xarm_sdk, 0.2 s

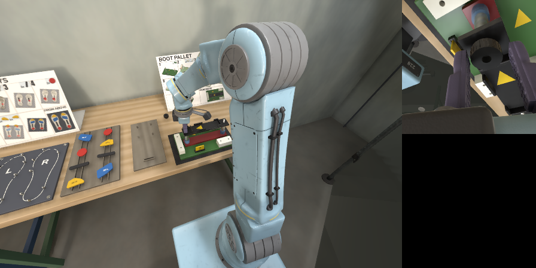R 475 64 985, 0 0 -100, 96 -28 0, 35. Camera 15 158 1448, 65 -23 -73, -34 -94 0
arm.set_servo_cartesian([474.7, 64.0, 985.1, -179.8, 0.1, 74.0])
arm.set_gripper_position(418)

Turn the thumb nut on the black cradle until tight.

arm.set_servo_cartesian([474.0, 56.7, 984.6, -179.8, 0.0, 98.9])
